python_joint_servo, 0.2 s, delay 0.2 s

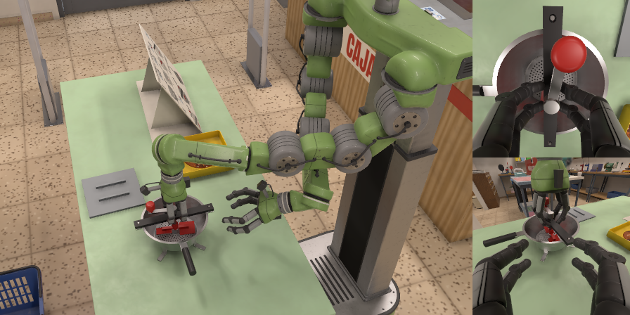R joints -62 -1 48 54 73 118 -49, 496 85 937, 80 -46 -39, -50 -87 0, 70, tips 18 -43 147, 18 43 147, -18 43 147, -18 -43 147. L joints -19 42 32 28 135 126 -119, 641 1 905, 1 0 -100, -8 -100 0, 17, tips 18 16 146, 18 -17 146, -18 -17 146, -18 16 145. Torso joints 682. Base. Camera 900 1032 2067, -30 -68 -67, -92 39 2
right.servo_j([-1.076, -0.016, 0.834, 0.947, 1.266, 2.052, -0.858])
right.gripper.move(0.070)
right.move_thumb(0.018, -0.043, 0.147)
right.move_index(0.018, 0.043, 0.147)
right.move_middle(-0.018, 0.043, 0.147)
right.move_ring(-0.018, -0.043, 0.147)
left.servo_j([-0.339, 0.729, 0.557, 0.491, 2.363, 2.199, -2.086])
left.gripper.move(0.017)
left.move_thumb(0.018, 0.016, 0.146)
left.move_index(0.018, -0.017, 0.146)
left.move_middle(-0.018, -0.017, 0.146)
left.move_ring(-0.018, 0.016, 0.145)
torso.move(0.682)
base.move(0.000, 0.000, 0.000)

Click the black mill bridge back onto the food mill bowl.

right.servo_j([-1.068, -0.007, 0.828, 0.942, 1.277, 2.042, -0.855])
right.gripper.move(0.071)
right.move_thumb(0.018, -0.044, 0.147)
left.servo_j([-0.338, 0.770, 0.462, 0.482, 2.414, 2.118, -2.038])
left.gripper.move(0.002)
left.move_thumb(0.018, -0.014, 0.129)
left.move_index(0.018, 0.026, 0.118)
left.move_middle(-0.018, 0.026, 0.117)
left.move_ring(-0.018, -0.026, 0.118)
torso.move(0.681)
